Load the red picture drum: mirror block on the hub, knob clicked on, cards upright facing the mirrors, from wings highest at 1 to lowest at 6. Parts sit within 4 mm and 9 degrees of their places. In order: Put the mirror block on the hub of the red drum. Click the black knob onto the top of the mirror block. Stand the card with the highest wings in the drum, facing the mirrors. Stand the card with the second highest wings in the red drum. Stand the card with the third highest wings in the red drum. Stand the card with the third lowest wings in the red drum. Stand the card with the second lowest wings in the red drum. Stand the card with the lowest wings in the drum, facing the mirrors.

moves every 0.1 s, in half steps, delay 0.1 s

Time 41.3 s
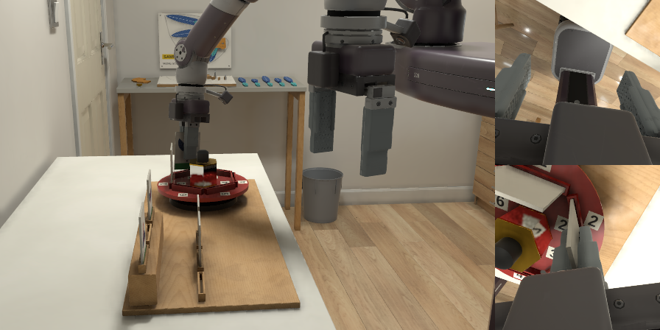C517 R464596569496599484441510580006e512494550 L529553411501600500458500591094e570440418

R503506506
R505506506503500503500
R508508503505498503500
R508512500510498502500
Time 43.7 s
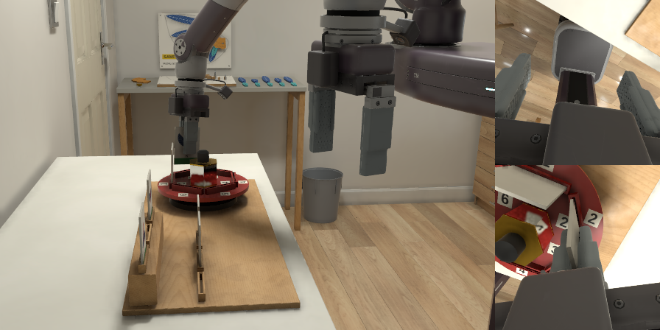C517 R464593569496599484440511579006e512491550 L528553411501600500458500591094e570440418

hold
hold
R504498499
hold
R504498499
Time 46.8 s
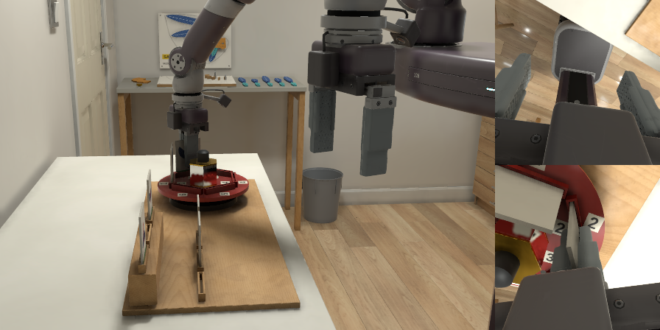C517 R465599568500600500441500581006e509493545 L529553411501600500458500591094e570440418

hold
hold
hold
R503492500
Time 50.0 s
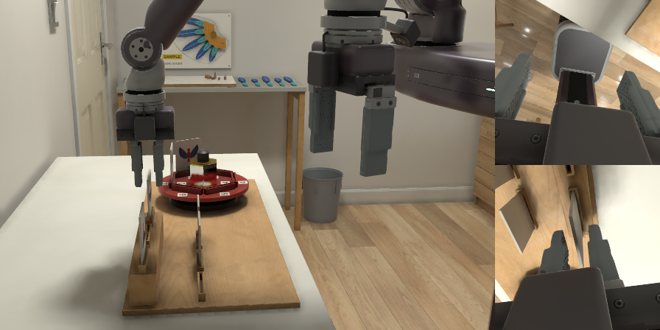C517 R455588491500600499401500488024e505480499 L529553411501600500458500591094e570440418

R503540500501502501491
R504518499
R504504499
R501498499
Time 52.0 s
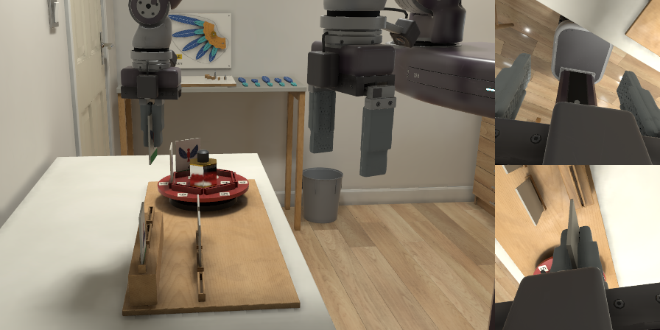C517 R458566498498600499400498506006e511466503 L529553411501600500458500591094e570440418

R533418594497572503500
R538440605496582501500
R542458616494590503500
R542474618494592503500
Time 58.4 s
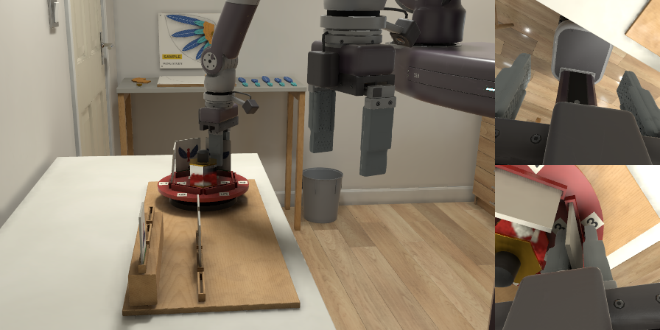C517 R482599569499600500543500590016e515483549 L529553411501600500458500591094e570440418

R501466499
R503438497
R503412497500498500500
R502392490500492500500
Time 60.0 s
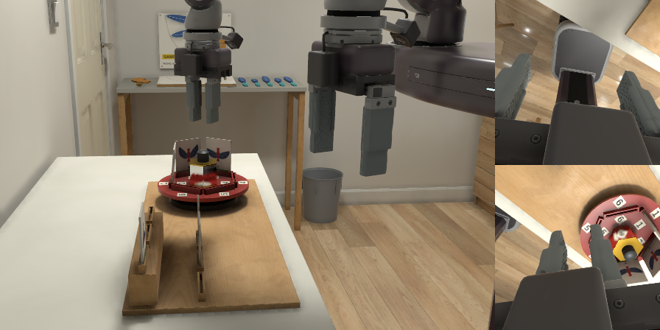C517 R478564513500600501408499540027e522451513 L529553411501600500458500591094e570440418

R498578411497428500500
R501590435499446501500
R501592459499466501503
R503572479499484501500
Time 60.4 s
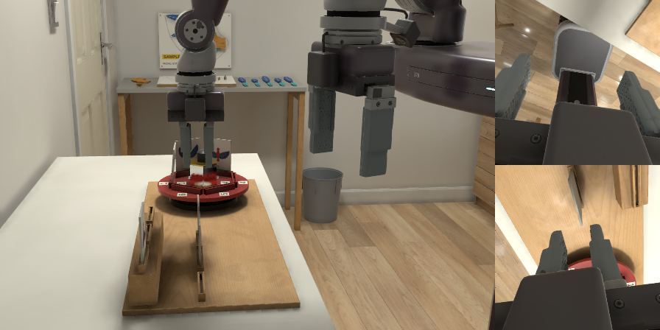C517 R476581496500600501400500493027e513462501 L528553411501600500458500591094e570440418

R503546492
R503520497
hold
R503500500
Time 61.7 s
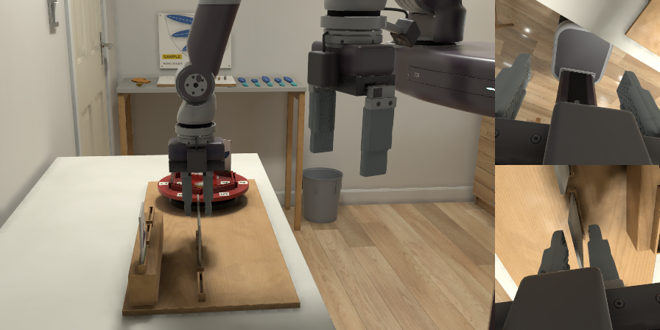C517 R476602493501600500401501489024e506482498 L529553411501600500458500591094e570440418

R503518500
hold
R501498499501500501500
R501498499501500501485
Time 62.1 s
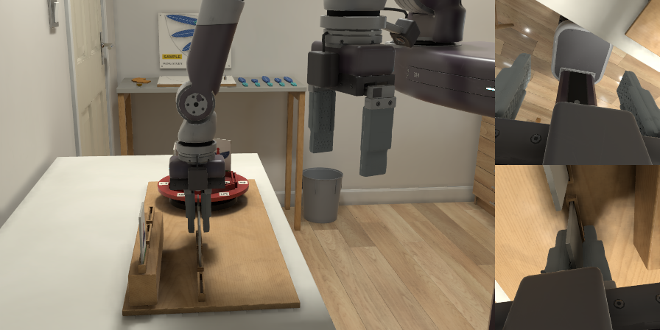C517 R476608494500600499401500489015e505487498 L529553411501600500458500591094e570440418

hold
hold
hold
hold
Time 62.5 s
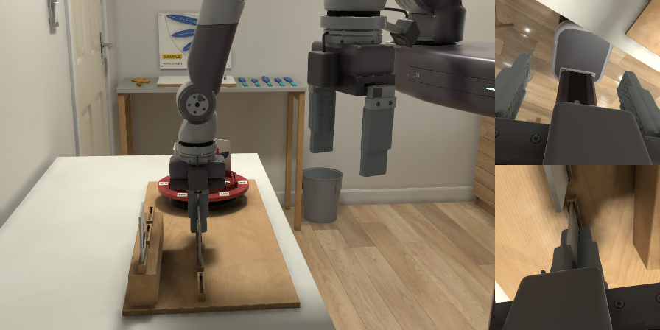C517 R476608493500600500401500489006e505487498 L529553411501600500458500591094e570440418

hold
hold
hold
hold
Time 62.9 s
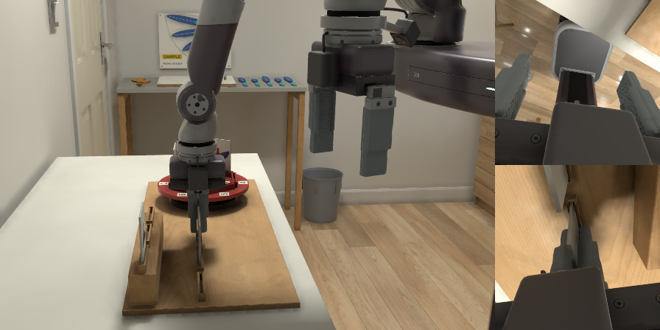C517 R476608493500600500401500489006e505487498 L529553411501600500458500591094e570440418

hold
hold
R503496500
R503484500
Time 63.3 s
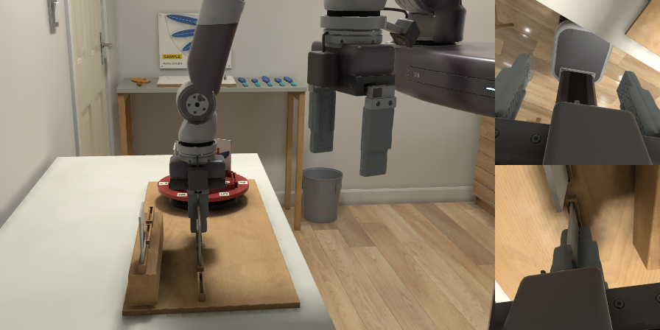C517 R476608493500600500401500489006e505487498 L529553411501600500458500591094e570440418

R501466501500502500500
R504438510500514500500
R507418520499530501500
R512418537497554500500
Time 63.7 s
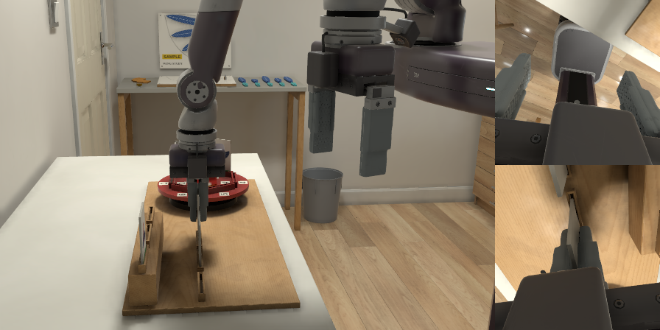C517 R476601494499600500400499493006e507480499 L528553411501600500458500591094e570440418

R517432552496578498500
R518450559496588498500
R518464562496590498500
R518474562496590498500
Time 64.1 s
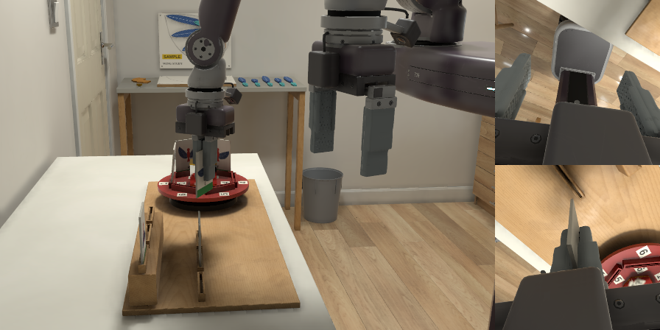C517 R479586505498600497410499545006e512466508 L529553411501600500458500591094e570440418

R518482559496590498500
R518486559495590497500
R517488560495588497500
R518492562495590497500
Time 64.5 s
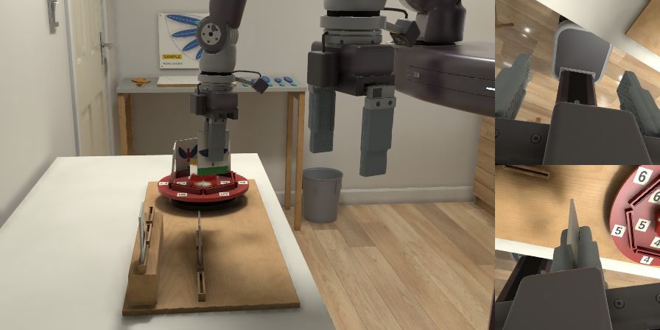C517 R483581518496600495459503591006e515461518 L529553411501600500458500591094e570440418

R519494561493590495500
R518496559493588495500
R518498559493588495500
R518500559492586494500
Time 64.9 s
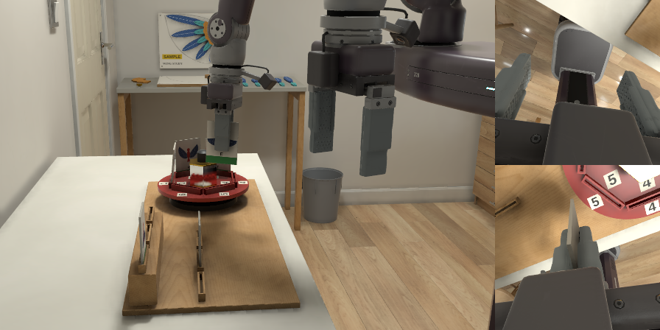C517 R486580532494600492528509596006e517460528 L529553411501600500458500591094e570440418

R518502559492586494500
R517506558492588494500
R518512556492588494500
R517524555492580494500
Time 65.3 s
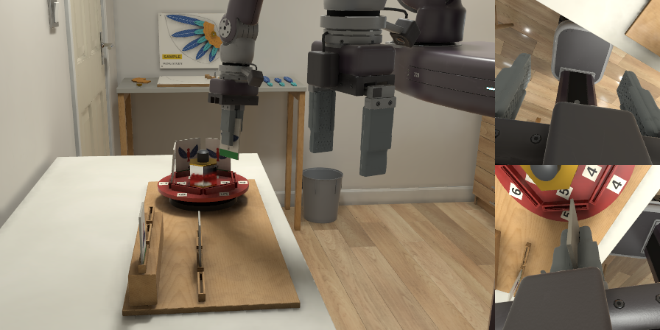C517 R490581546493599489582512556006e520461539 L529553411501600500458500591094e570440418

R514536549492572494500
R508540527496542496500
R504534507
R504518499
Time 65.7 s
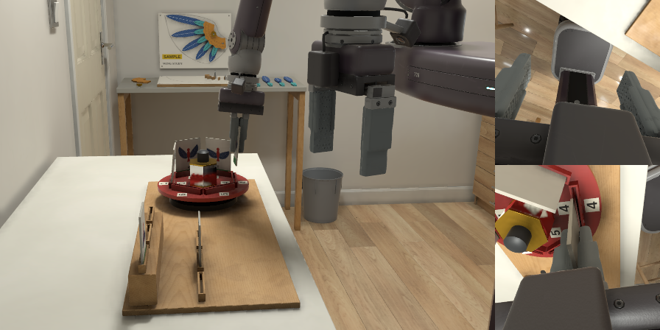C517 R492589556491599487599510509006e520468548 L529553411501600500458500591094e570440418

hold
hold
hold
hold
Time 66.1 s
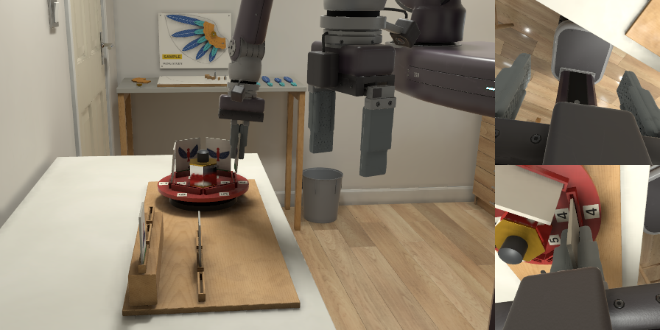C517 R492592556491599487599510509006e519470549 L529553411501600500458500591094e570440418

hold
R499508496500502500500
R498516491501504501500
R499514493
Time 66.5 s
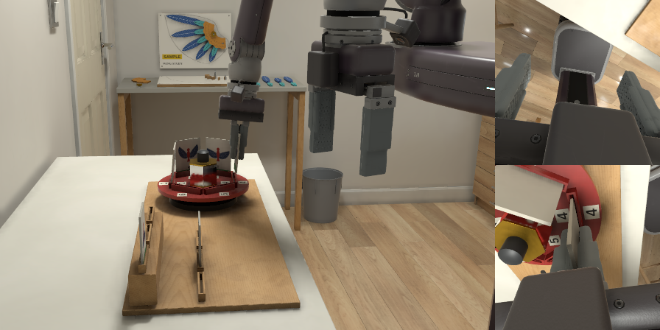C517 R492592556491599487599510508006e519471548 L529553411501600500458500591094e570440418

R500508497
R500504500500500500500
R499500499
R501502499
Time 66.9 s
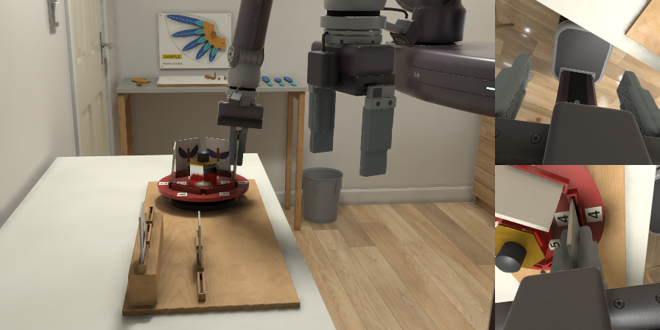C517 R491595555491599488599510507006e518473548 L529553411501600500458500591094e570440418

R504504502
R507504502
R511506503
R507506505500500497500
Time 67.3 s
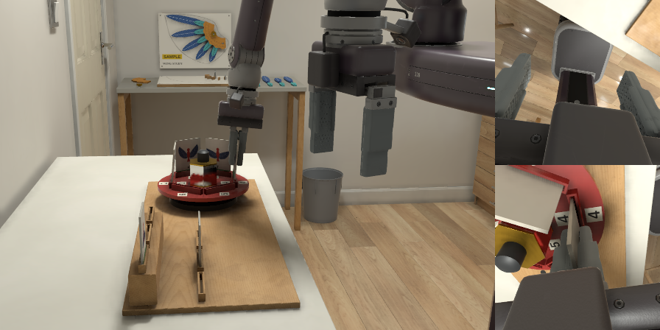C517 R492595555490599488599511507006e518473548 L529553411501600500458500591094e570440418

R504508504500500494500
R500506500505502490500
R500508497511500488500
R500512494515500489500
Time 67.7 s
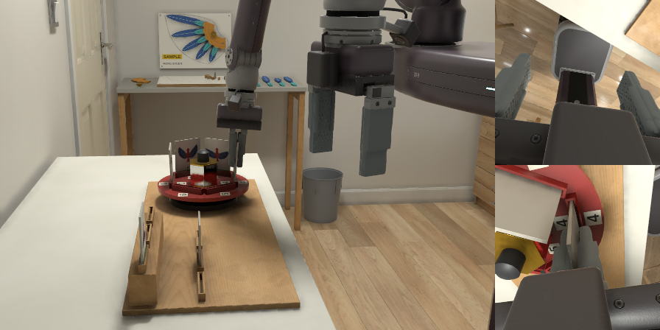C517 R491596556494599489599507508007e516474548 L528553411501600500458500591094e570440418

R500510494517502492500
R500504494513502496500
hold
hold
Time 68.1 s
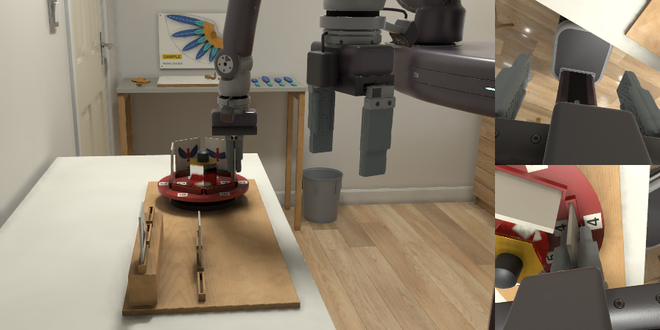C517 R491599555500600501600500507006e511475544 L528553411501600500458500591094e570440418

hold
hold
hold
hold
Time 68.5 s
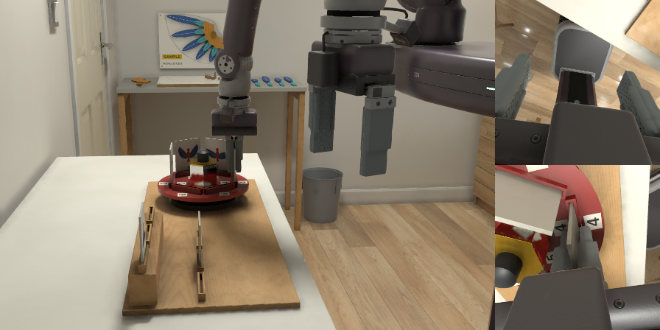C517 R491599555500600501600500507006e511475544 L529553411501600500458500591094e570440418

hold
hold
hold
hold
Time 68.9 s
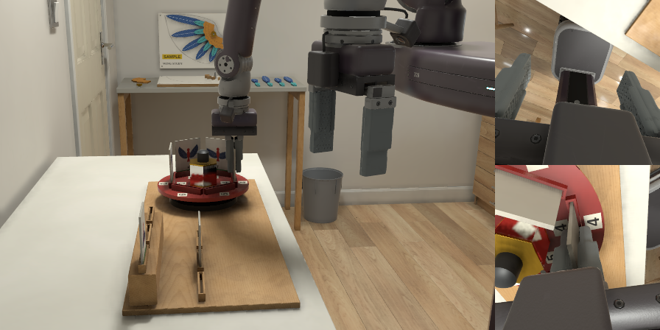C517 R491599555500600501600500507006e511475543 L529553411501600500458500591094e570440418

hold
hold
R501498499500500500510
hold
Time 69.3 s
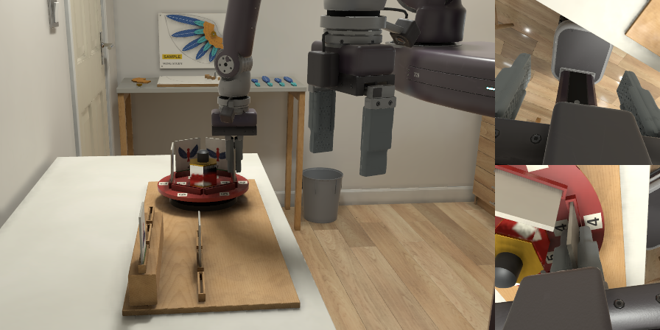C517 R491599555500600501600500507006e511475543 L529553411501600500458500591094e570440418

hold
hold
R504490499
R504474499
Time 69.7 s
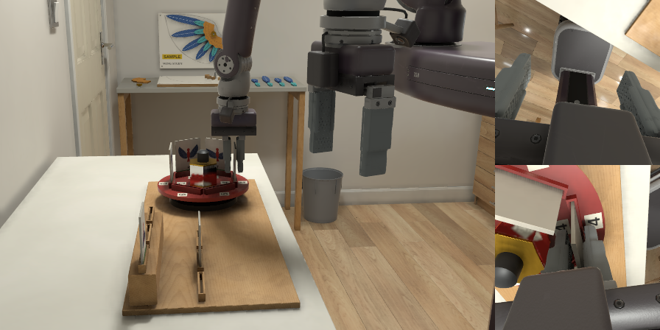C517 R491599555500600501600500507016e511476543 L528553411501600500458500591094e570440418

R503450500
R501424499
R499414493
R498426480
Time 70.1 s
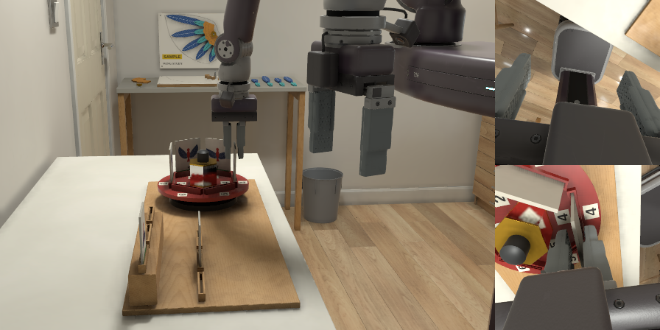C517 R491588555500600501600500507016e515466542 L528553411501600500458500591094e570440418

R490448456500498500503
R476466417
R469478388499498499504
R467486374
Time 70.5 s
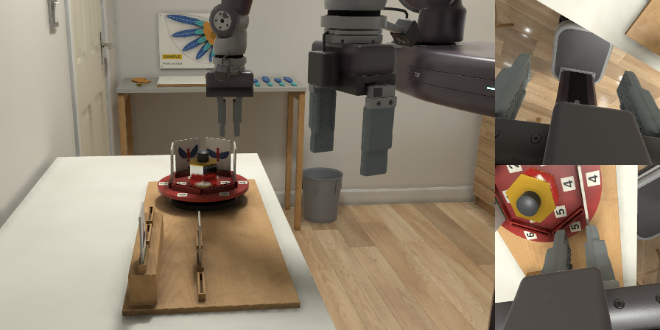C517 R488576544500600501600500508019e517456532 L529553411501600500458500591094e570440418

R466490369
R466494369
R465496368499498501504
R465498365
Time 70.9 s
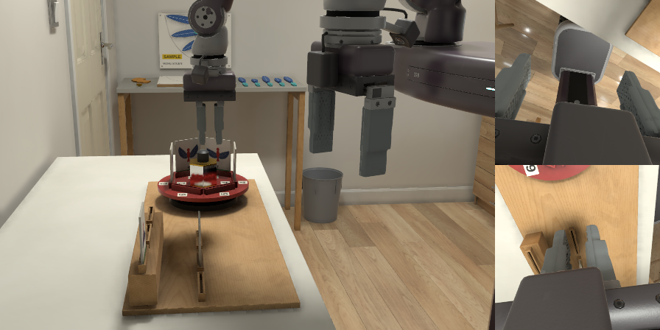C517 R480574516500600501600500509020e513456513 L528553411501600500458500591094e570440418

R465498365497498500500
R463500366
R463502366497498500503
R465502368
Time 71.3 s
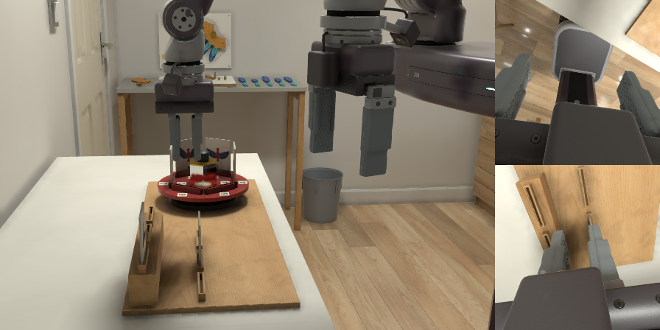C517 R471574487501600501600499510024e511460495 L528553411501600500458500591094e570440418

R463504369
R464508376497498503500
R473512398497498503503
R485514433
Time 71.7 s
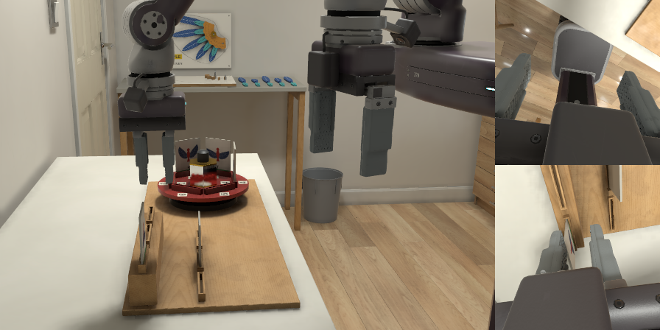C517 R463575459501600501599499511027e510471480 L529553411501600500458500591094e570440418

R491512463
R496506487
hold
hold
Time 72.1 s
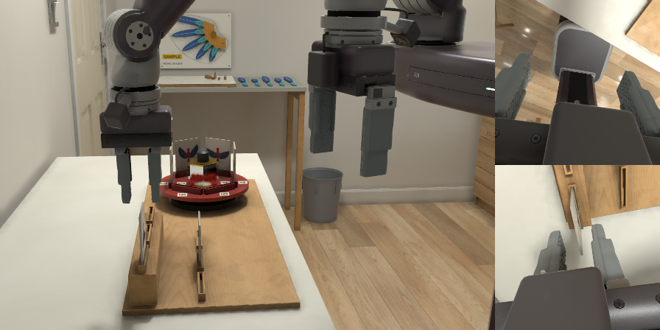C517 R460578449500600501599500511030e509478474 L529553411501600500458500591094e570440418

hold
hold
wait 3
R501516499500500500494
R502536496
